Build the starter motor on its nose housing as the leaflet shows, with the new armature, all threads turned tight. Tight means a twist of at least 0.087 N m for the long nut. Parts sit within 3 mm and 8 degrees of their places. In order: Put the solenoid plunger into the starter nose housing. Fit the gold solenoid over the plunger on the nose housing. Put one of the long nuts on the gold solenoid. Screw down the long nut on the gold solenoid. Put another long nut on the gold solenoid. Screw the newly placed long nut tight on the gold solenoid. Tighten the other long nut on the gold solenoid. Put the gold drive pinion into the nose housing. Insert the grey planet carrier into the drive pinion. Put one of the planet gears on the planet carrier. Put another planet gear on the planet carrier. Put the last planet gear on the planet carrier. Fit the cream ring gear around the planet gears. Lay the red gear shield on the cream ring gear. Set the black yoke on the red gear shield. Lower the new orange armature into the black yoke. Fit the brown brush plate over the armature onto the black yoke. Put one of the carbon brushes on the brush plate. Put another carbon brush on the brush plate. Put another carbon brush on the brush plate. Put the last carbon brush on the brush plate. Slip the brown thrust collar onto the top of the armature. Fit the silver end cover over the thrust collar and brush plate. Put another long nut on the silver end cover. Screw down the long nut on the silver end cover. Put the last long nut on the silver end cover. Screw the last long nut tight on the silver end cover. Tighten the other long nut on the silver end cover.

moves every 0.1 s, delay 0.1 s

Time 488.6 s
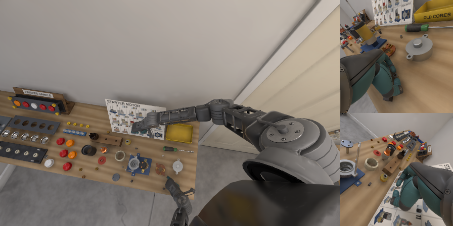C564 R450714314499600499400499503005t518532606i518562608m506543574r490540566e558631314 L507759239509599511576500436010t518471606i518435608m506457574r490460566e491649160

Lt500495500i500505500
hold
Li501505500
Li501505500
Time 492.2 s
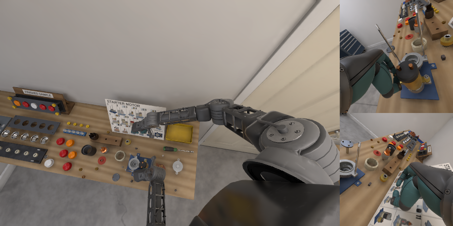C564 R450714314499600499400499503005t518532606i518562608m506543574r490540566e558631314 L455738254496599513597501525000t518465606i519444608m507456563r490458556e488649173

hold
hold
L501501499
L501502499
L501503500
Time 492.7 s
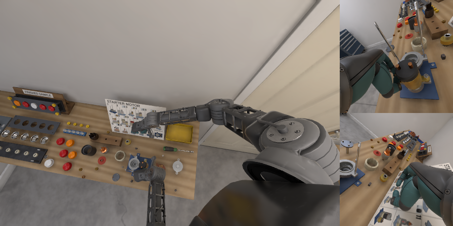C564 R450714314499600499400499503005t518532606i518562608m506543574r490540566e558631314 L455738254496599513597501524000t518465606i519444608m507456563r490458556e489649173

L500504501e494500502
L500505501e491500502
L499505500e491500501
L500505499e494500501
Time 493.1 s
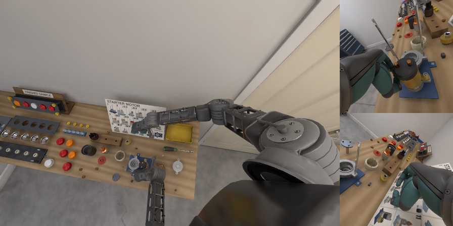C564 R450714314499600499400499503005t518532606i518562608m506543574r490540566e558631314 L455740255496599513597501524000t518465606i519444608m507456563r490458556e486649174

L500505499
L501505500
L501504500
hold
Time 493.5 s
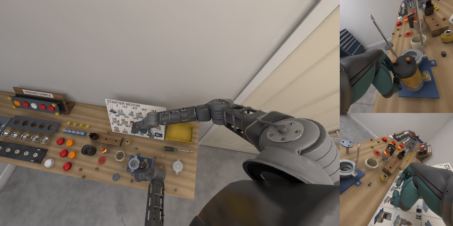C564 R450713314499600499400499503005t518532606i518562608m506543574r490540566e558631314 L455742254495599513597501524000t518465606i519444608m507456563r490458556e485649175

L501501500
hold
L500500500
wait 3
L501500500
hold
Lt501496498i501505497r500499500
Lt500498500i500502499
Lt500501500i500499500r500501500
Lt500503500i500497500r500501500
Lt500505501i500496500
Lt500503500
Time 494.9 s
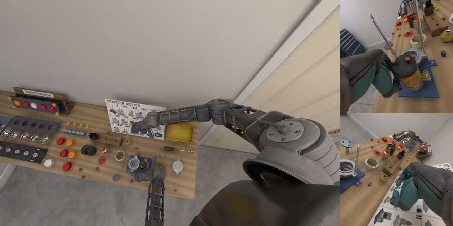C564 R450714314499600499400499503005t518532606i518562608m506543574r490540566e558631314 L456742254496599513597501524003t518467606i519442608m507456563r490458556e485649175

Lt500501500i499497500m500500502r500500502
Lm500501506r500501505
Lm500501507r500502507
Li500499500m500500507r500501506
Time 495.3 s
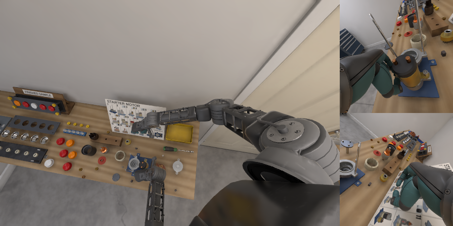C564 R450713314499600499400499503005t518532606i518562608m506543574r490540566e558631314 L456742254496599513597501524006t518469606i518438608m507456567r490459559e485649175

Lm500500505r500500505
Lm500500502r500500503
Lm500500502
L500500500500501500500i500501500r500500501
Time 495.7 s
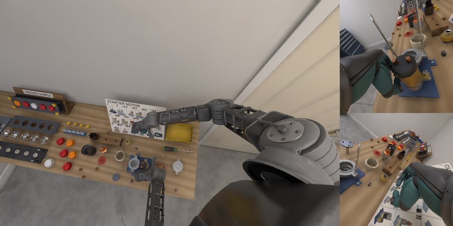C564 R450713314499600499400499503005t518532606i518562608m506543574r490540566e558631314 L456742254496599513597501524007t518469606i518437608m507457573r490460566e485649175

L500500501501507500500t500499500
L500501501502513499500
L500501500501511499500
hold
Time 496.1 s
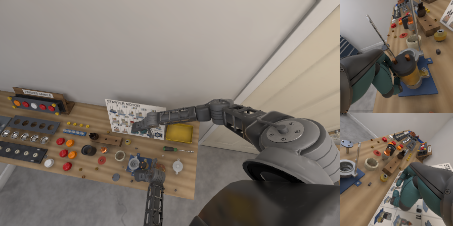C564 R450714314499600499400499503005t518532606i518562608m506543574r490540566e558631314 L455742254498599515599500512006t518468606i518438608m507457574r490460566e483650171

hold
hold
Lt500496500i501505500
hold
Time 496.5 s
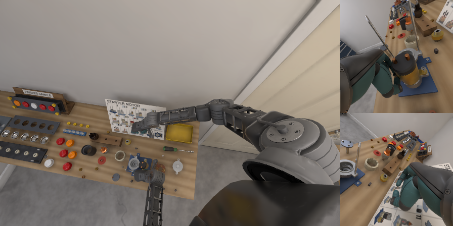C564 R450713314499600499400499503005t518532606i518562608m506543574r490540566e558631314 L456742255498599515599500511004t518467606i518439608m507457574r490460566e483650171

Lt500496500i501505500
Li500500499
Lt500502499i500502499
L500500500t500500498i500504498m500500499r500500499
Lt500497497i501506497m500500497r500500497
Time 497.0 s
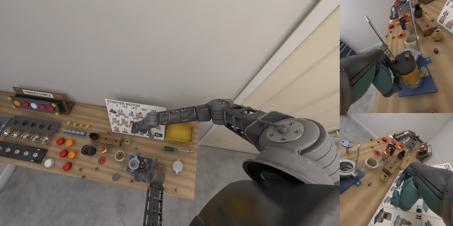C564 R450713314499600499400499503005t518532606i518562608m506543574r490540566e558631314 L456742255498599515599500511001t518466606i519442608m507457574r490460566e483650171

Lt500496498i501506497
Lt500495498i501507497m500500497r500500497
Lm500500497r500500497
Lm500500497
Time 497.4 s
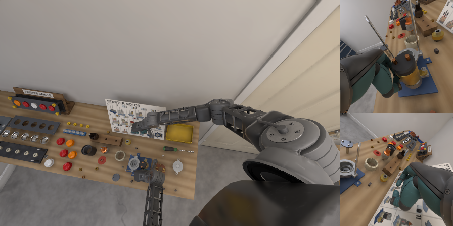C564 R450713314499600499400499503005t518532606i518562608m506543574r490540566e558631314 L455742255498599515599500511000t518465605i519444608m507456570r490460562e483650171

Lm500500497r500500497
Lm500500497
Lm500500497r500499497
hold
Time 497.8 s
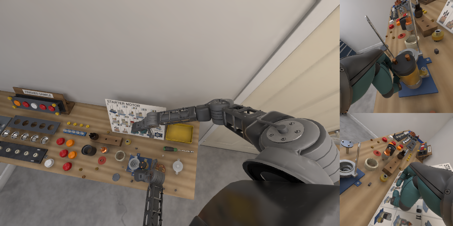C564 R450713314499600499400499503005t518532606i518562608m506543574r490540566e558631314 L455742255498599515599500511000t518465605i518444608m507456566r490459558e483650171

Lm500500497r500499498
hold
hold
Lm500499499r500499499
hold
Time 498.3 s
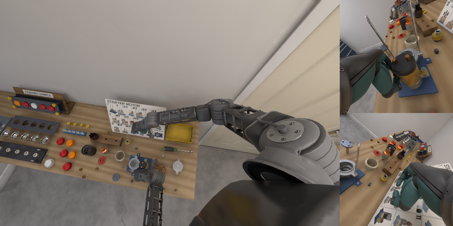C564 R450713314499600499400499503005t518532606i518562608m506543574r490540566e558631314 L455742255498599515599500511000t518465605i518444608m507455563r490457556e483650171

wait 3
Li501503498m500500501r500500501
Lt500501500i500496500m500500502r500501502
Lt500503500i500495500m500500503
Lt501503500r500501502
Lm500500502r500500502
